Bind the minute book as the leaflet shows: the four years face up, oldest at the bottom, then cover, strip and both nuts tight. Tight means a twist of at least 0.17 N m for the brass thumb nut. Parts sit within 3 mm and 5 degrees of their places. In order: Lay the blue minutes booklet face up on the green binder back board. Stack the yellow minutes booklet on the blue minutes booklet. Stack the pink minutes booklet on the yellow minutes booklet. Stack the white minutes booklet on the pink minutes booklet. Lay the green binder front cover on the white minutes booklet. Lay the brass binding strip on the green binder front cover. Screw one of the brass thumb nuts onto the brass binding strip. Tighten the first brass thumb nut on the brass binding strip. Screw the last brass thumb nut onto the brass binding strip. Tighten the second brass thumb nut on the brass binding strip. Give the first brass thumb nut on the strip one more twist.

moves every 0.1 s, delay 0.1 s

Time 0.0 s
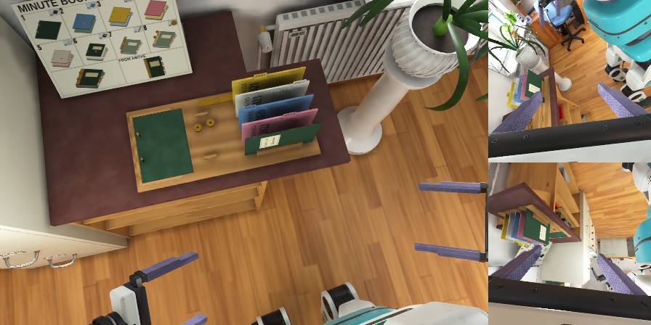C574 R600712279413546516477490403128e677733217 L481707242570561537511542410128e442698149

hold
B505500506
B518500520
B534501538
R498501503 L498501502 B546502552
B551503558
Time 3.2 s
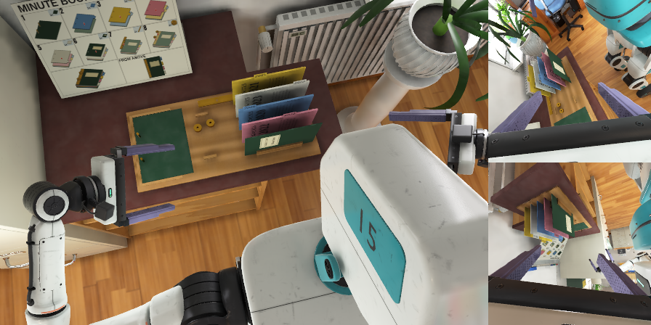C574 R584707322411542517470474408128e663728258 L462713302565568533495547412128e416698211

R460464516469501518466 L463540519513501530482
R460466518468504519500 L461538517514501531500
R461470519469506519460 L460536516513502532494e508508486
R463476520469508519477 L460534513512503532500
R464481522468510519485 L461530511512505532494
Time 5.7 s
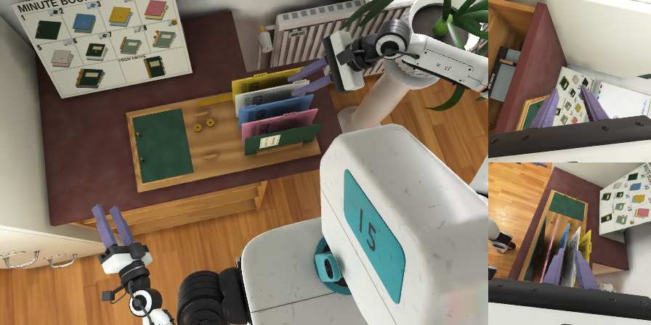C574 R538723362443582496475488596025e641668330 L414748287452516586469405500045e495721172

R513509500493503487500 L512512486484511527495
R507505500497502493500 L513515489484512526500
L513519490483514525497
L514522492483515525500
L514524493483515524500
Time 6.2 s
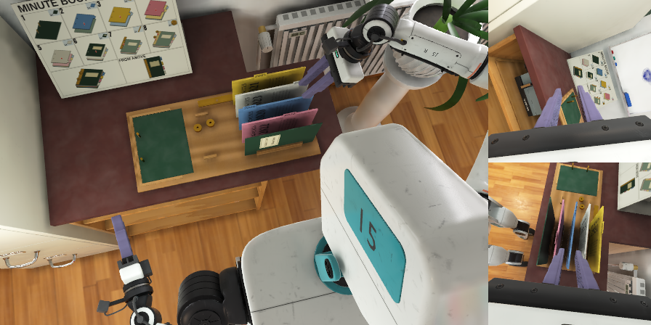C574 R543726362457590490478500598025e637666332 L421756281462521590517406529037e503722174

L514526495483516524500e497501500
L514528496482518523500e498506504
L513530497482518522500
L512532497483519522500
L513533498483520521500e489506502
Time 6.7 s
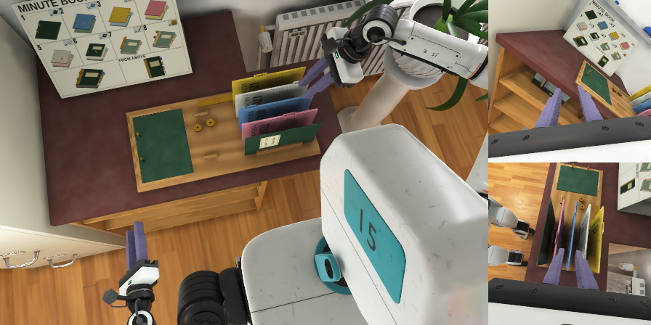C574 R543726362457590491478500598025e637666332 L428770278477538590565437543037e502724176

L512534498482520520500e488507503
L511533497482521519500e480502498
L511533494482522518500e475498495
L512532491481523517500
L511531489481523516500
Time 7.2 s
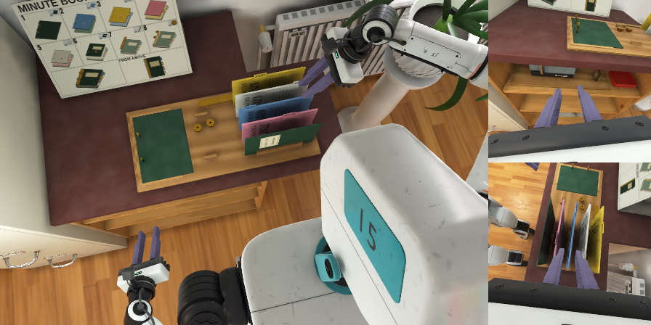C574 R543726362457590491478500597025e637666332 L435789277492561579595481524037e493726175

L510529487481523516500
L510527484481522515500
L509523483482521513500
L508519484484518511500
L504511490490511507500
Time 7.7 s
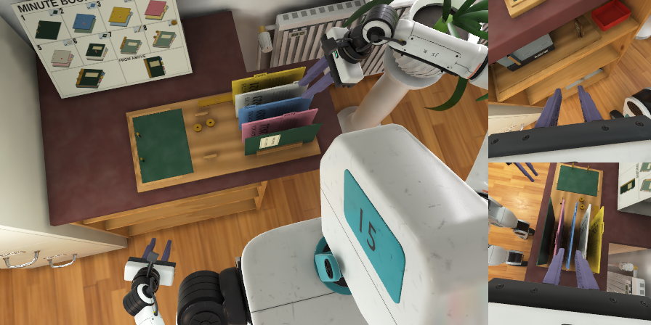C574 R543726362457590491478500598025e637666332 L440804269500584554598511483037e481724174

L501504496
hold
hold
L501503497497503502500
L502505495495505504500
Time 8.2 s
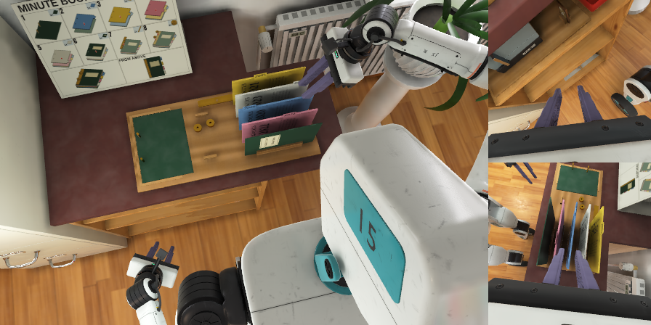C574 R543726362457590491478500598025e637666332 L441807267499589546595515473037e478724174

L502504496496504503500
hold
hold
hold
R501507501
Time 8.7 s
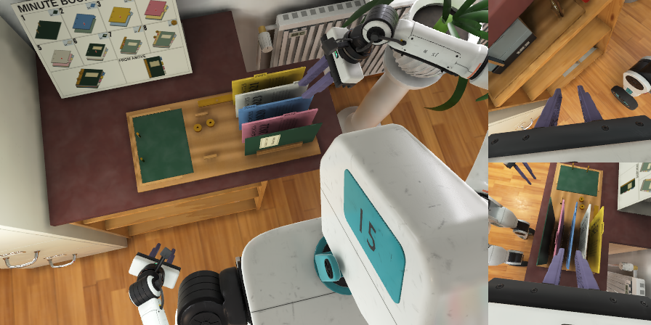C574 R543726362457590491478500598025e637666332 L442808265498591541593517467037e478724174

R502514502499500500496
R503521503
R503524503500500500494
R502527502
R500526501
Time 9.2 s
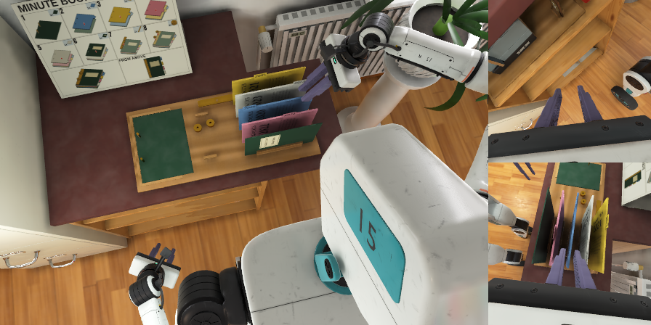C574 R544736363457590490478500597019e638670332 L442808265498591541593517467037e478724174

R500523500
R500518500
R500510500
hold
hold
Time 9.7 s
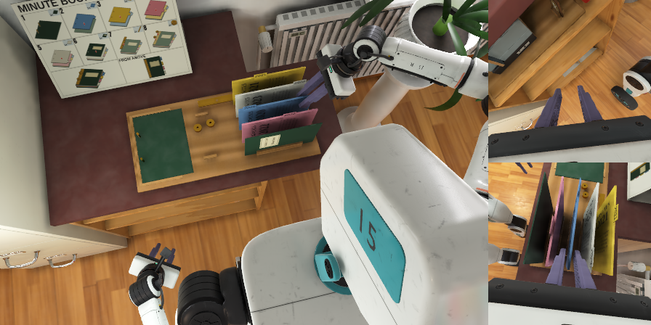C574 R544745363457590490478500597019e637674332 L442808265498591541593517467037e478724174

R500499500500500500481
hold
R500500500
hold
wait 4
R500496499
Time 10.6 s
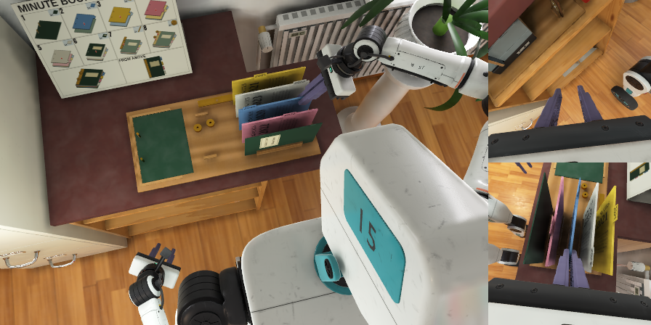C574 R544745363457590490478500598004e637674332 L442808265498591541593517467037e478724174

R498490499
R493483498e494488502
R486479497e491486503
R474478494e482489507
R463479492
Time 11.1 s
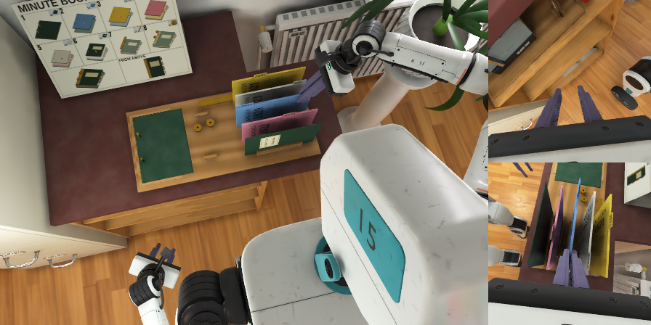C574 R541739362458590490478500598004e635670333 L442808265498591541593517467037e478724174

R451482490
R444485488
R441486487
R441486488
R444485487498501504500
